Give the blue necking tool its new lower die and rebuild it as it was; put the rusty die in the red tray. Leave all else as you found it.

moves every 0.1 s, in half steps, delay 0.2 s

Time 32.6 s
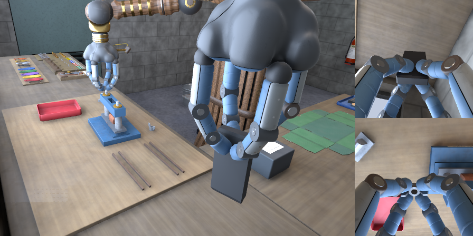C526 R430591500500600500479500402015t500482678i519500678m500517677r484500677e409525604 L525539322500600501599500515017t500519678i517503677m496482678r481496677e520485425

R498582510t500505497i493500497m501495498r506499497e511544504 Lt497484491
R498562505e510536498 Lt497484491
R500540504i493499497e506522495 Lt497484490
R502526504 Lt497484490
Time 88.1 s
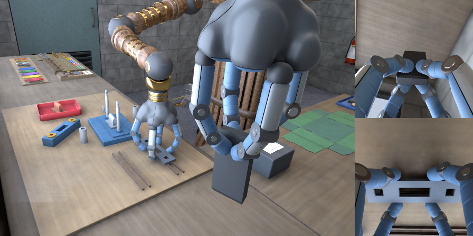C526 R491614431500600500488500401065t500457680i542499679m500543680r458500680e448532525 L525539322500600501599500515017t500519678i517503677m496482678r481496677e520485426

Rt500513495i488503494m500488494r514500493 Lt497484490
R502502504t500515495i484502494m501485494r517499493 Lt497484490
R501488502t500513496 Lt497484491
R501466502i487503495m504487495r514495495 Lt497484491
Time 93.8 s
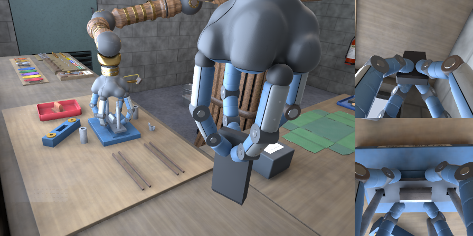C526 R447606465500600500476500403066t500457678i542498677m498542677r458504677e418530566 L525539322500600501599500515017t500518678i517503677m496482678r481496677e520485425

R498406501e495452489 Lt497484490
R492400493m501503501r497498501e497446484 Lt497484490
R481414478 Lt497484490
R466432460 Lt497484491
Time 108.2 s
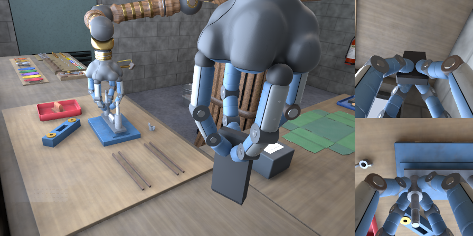C526 R439596477500600500479500402023t500479679i522500679m501522679r480501679e413524579 L525539322500600501599500515017t500518678i517503677m496482678r481496677e520485425

R498420501t500483499i517500500m499517500r482499500e497458488 Lt497484490
R497430499t500482499i519500500m499518500r481499500e499464487 Lt497484491
R480456485t500483500i519500500m500519500r481500500e503478479 Lt497484491
R457484469t500483500i519500500m500519500r481500500e508488465 Lt497484491
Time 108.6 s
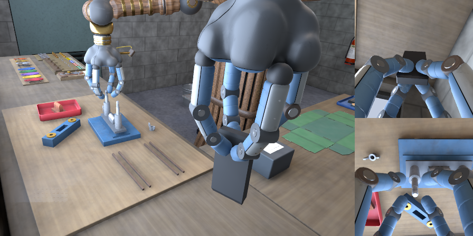C526 R438581477500600499479499402054t500463679i537500679m500537679r464500679e411516578 L525539322500600501599500515017t500518678i517503677m496482678r481496677e520485425

R439504453t500483500i519500500m500519500r481500500e512498459 Lt497484490
R428516445500500500500t500482500i519500500m500519500r481500500e516502453 Lt497484490
R426528444t500482500i519500500m500519500r481500500e520506447 Lt497484490
R427536446t500482500i519500500m500519500r481500500e522510443 Lt497484491
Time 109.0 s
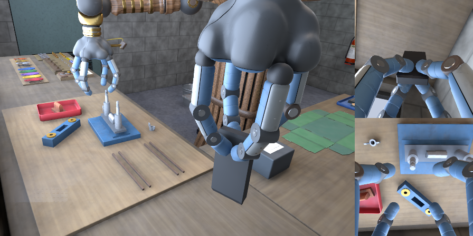C526 R428578468501600500479500402099t500441679i560500679m500559679r442500679e414514571 L525539322500600501599500515017t500518678i517503677m496482678r481496677e520485425

R432546448t500483500i519500500m500519500r481500500e526518442 Lt497484491
R436558452t500483500i518500500m500518500r482500500e530524440 Lt497484491
R450570463t500483500i518500500m500518500r482500500e529530449 Lt497484490
R465578476t500482500i518500500m500518500r482500500e527538459 Lt497484490
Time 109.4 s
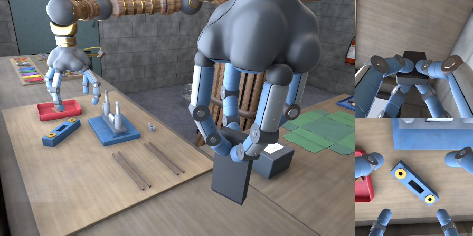C526 R412587456502600501479501402145t500418679i584500679m500582679r419500679e419517559 L525539322500600501599500515017t500518678i517503677m496482678r481496677e520485426

R479566488t500486500i514500500m500514500r485500500e522534470 Lt497484490
R492544497t500494500i507500499m500508499 Lt497484491
R499524503t500496500 Lt497484491
R502512504 Lt497484491
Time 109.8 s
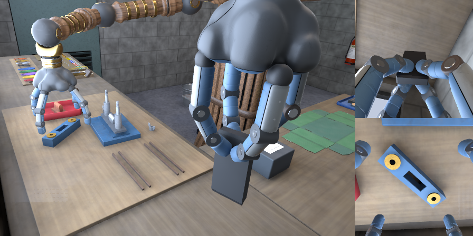C526 R405602450501600501479501402187t500397679i605500679m500603679r397500679e422523554 L525539322500600501599500515017t500518678i517503677m496482678r481496677e520485426

R502504504t500498500 Lt497484490
Lt497484490
Lt497484490
Lt497484491
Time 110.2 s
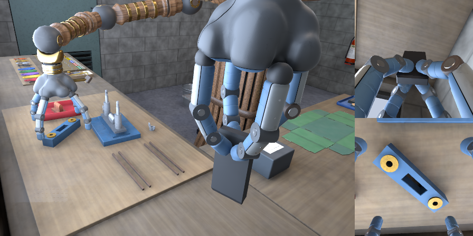C526 R405605450500600500479500402190t500395679i605500679m500604679r395500679e422524554 L525539322500600501599500515017t500518678i517503677m496482678r481496677e520485426

Rt500502500i498500500m500498500 Lt497484491
R500512504t500507500i493500500m500493500r506500500 Lt497484491
R501532502500502500500t500512500i487500500m500488500r511500500 Lt497484490
R503538501i488500500m500488500r511500499 Lt497484490
R501528502t500507499i488500500m500488500r511500499 Lt497484490
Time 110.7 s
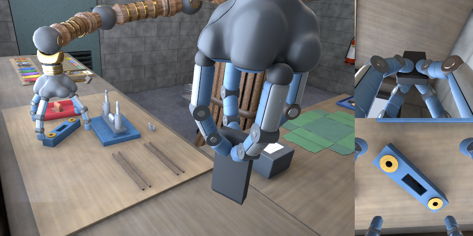C526 R405607450500600500479500402181t500400679i600500679m500600679r399500679e423526553 L525539322500600501599500515017t500518678i517503677m496482678r481496677e520485426

R502514504t500504499i487500500m500488500r511500499 Lt497484491
Rt500505500i487500500m500499500r513500500 Lt497484491
Rt500494500i488500500r513500500 Lt497484491
Ri488500500r513500500 Lt497484490
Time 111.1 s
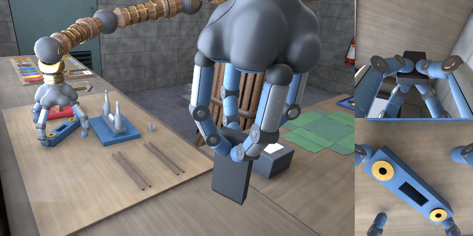C526 R405613450500600500478500402161t500408678i584500679m500589678r414500678e424529553 L525539322500600501599500515017t500518678i517503677m496482678r481496677e520485426

Ri488500500r513500500 Lt497484490
Ri488500500r513500500 Lt497484490
Ri488500500r512500500 Lt497484491
Ri488500500r512500500 Lt497484491
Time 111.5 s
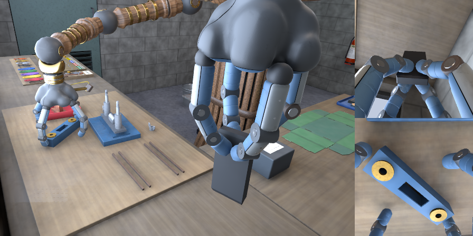C526 R405613450500600500478500402168t500403679i569500679m500591678r429500678e424529553 L525539322500600501599500515017t500518678i517503677m496482678r481496677e520485426

Ri488500500r512500500 Lt497484491
Ri488500500r511500500 Lt497484490
Ri488500500r511500500 Lt497484490
Ri488500500r511500500 Lt497484490
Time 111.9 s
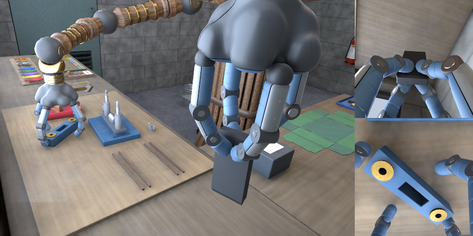C526 R405613450500600500478500402169t500402679i555500679m500591679r444500679e424529553 L525539322500600501599500515017t500518678i517503677m496482678r481496677e520485426

Ri488500500r511500500 Lt497484491
Ri488500500r511500500 Lt497484491
Ri488500500r511500500 Lt497484491
Ri488500500r511500500 Lt497484490
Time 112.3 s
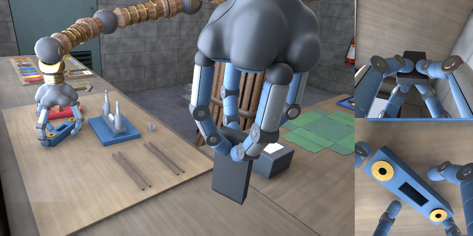C526 R405613450500600500478500402169t500402679i541500679m500591679r457500679e424529553 L525539322500600501599500515017t500518678i517503677m496482678r481496677e520485426

Ri488500500r512500500 Lt497484490
Ri487500500r512500500 Lt497484490
Ri499500499r512500500 Lt497484491
Rt500519500i490500494m500489501r506500496 Lt497484491
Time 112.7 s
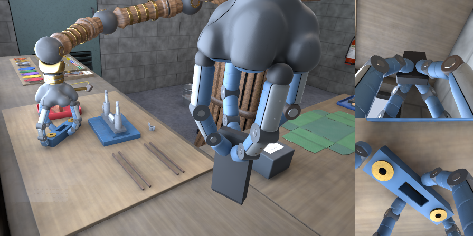C526 R405613450500600500478500402169t500402679i529500680m500591679r470500679e424529553 L525539322500600501599500515017t500518678i517503677m496482678r481496677e520485426

Rt500529500i478500487m500474501r518500488 Lt497484491
Rt500535498i466500479m500460498r528500480 Lt497484490
Rt500532499i466500479m500458498r529500481 Lt497484490
R498494501t500530499r528499482 Lt497484490
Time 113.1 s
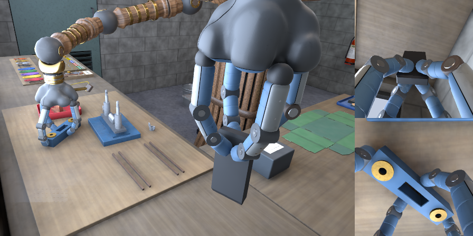C526 R405613450500600500478500402158t500411678i528500679m500589679r474501678e424529553 L525539322500600501599500515017t500518678i517503677m496482678r481496677e520485426

R497492499498500501500 Lt497484491
R500482500r528499483 Lt497484491
R501468502 Lt497484491
R504442505500494500500e497468493 Lt497484490
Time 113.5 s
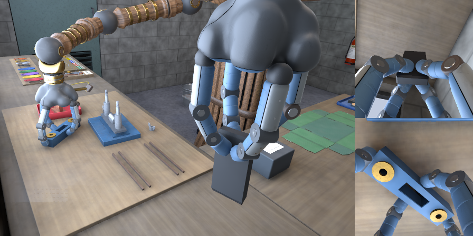C526 R405613450500600500478500402157t500412678i527501679m500589679r474501677e424529553 L525539322500600501599500515017t500518678i517503677m496482678r481496677e520485426

R512408508500486500500e492456497 Lt497484490
R528394513498478501500e487458506 Lt497484490
R545398521498470501500e485460511 Lt497484491
R558412526500466500500m501459498r528500483e487460510 Lt497484491
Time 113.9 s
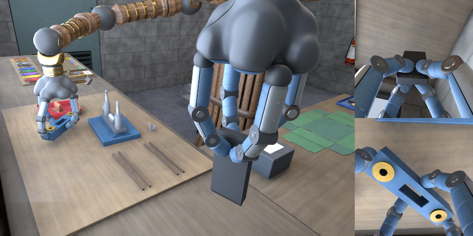C526 R406600450500600500485500401157t500413678i527501679m499589679r474501678e421521556 L525539322500600501599500515017t500518678i517503677m496482678r481496677e520484426

R564424525502466499500e492468510 Lt497484491
R569436526502466499500e494476507 Lt497484490
R570442527501466497500e495480504 Lt497484490
R572448528499464498500e495480504 Lt497484490
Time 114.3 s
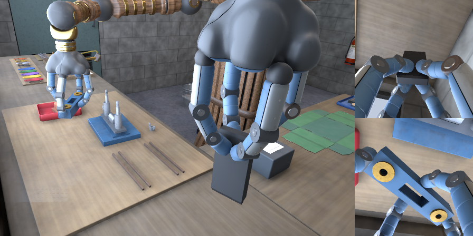C526 R418585454499600499507499400157t500413678i527501679m500589679r474501678e418515560 L525539322500600501599500515017t500518678i517503677m496482678r481496677e520484426

R573454530500464500500e497484503 Lt497484491
R574458532502466499500e499490503 Lt497484491
R575464529501466497500m502459498r527500484e501492497 Lt497484491
R559478523501472497500e502496495 Lt497484490
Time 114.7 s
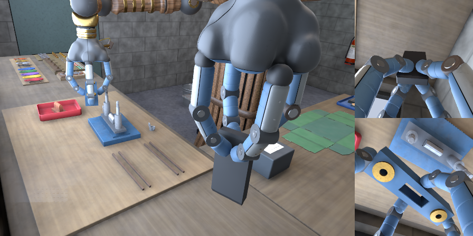C526 R435575460499600499537500407157t500413678i527501679m500589679r474501678e416510564 L525539322500600501599500515017t500518678i517503677m496482678r481496677e520484426

R536492516502480499500e503500492 Lt497484490
R519496509e503500492 Lt497484490
R511494506499498498500e503500492 Lt497484491
Re502500495 Lt497484491
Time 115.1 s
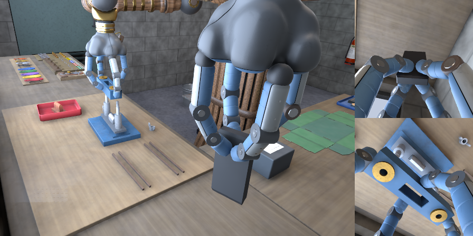C526 R446573464499600500554500416157t500413678i527501679m500589679r474502678e415510564 L525539322500600501599500515017t500518678i517503677m496482678r481496677e520485426

Lt497484491
Ri467500479r526501485 Lt497484490
R502490504 Lt497484490
Lt497484490
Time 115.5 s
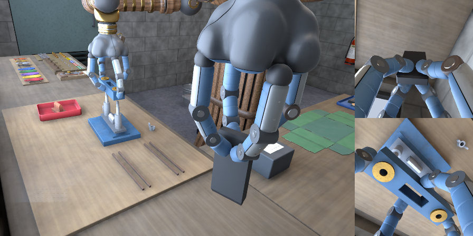C526 R447573464500600499554500416157t500413678i527501679m500589679r474502678e415510565 L525539322500600501599500515017t500518678i517503677m496482678r481496677e520485426

R502500504 Lt497484491
R502510504500498500500 Lt497484491
R503516505 Lt497484491
R502518504500500500500 Lt497484490
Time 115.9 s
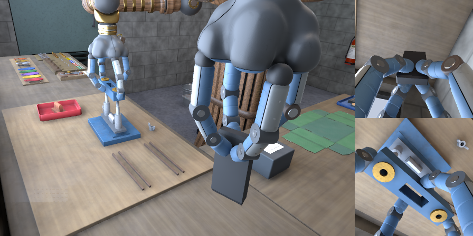C526 R447575464500600500554500416157t500413678i527502679m500590679r474502678e415511564 L525539322500600501599500515017t500518678i517503677m496482678r481496677e520485426

R502524504 Lt497484490
R502530504e505518496 Lt497484490
R503528505e505518496 Lt497484491
R502520504e505516496 Lt497484491
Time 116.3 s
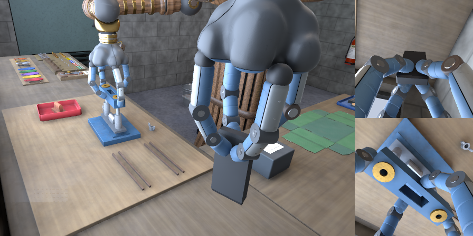C526 R447582464500600500554500416157t500413678i527502679m500590679r474502678e416514564 L525539322500600501599500515017t500518678i517503677m496482678r481496677e520485426

R502516504m502460498r525501486e504512494 Lt497484491
R502512504e504510494 Lt497484490
R502506504e504510494 Lt497484490
Re502500495 Lt497484490
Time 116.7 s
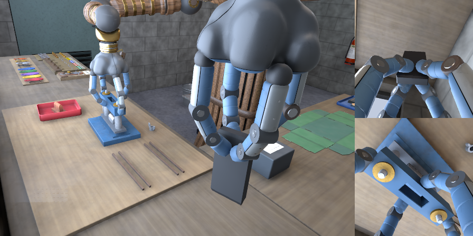C526 R447589464500600500554500416157t500413678i527502679m500590679r474502678e416519565 L525539322500600501599500515017t500518678i517503677m496482678r481496677e520485426

Lt497484491
Lt497484491
R499502503t500524500i470500482m502464498r523502487 Lt497484491
Rt500511501i486500493m501484501r511501495 Lt497484490
R502500504t500499500i500500501m500500501r499500500 Lt497484490
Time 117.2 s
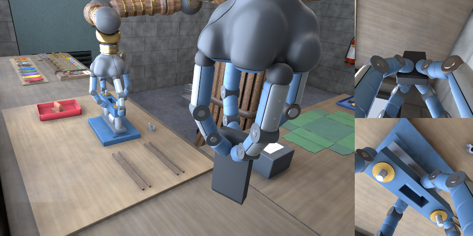C526 R447589464500600500554500416157t500413678i527502679m500590679r474502678e416519565 L525539322500600501599500515017t500518678i517503677m496482678r481496677e520485426

Ri501500500m500501500 Lt497484490
R501500502t500499500i501500500m500501500r499500500 Lt497484491
Rt500499500i502500499m500501500r498500500 Lt497484491
R500498504t500497500i503500499m500503500r496500500 Lt497484491
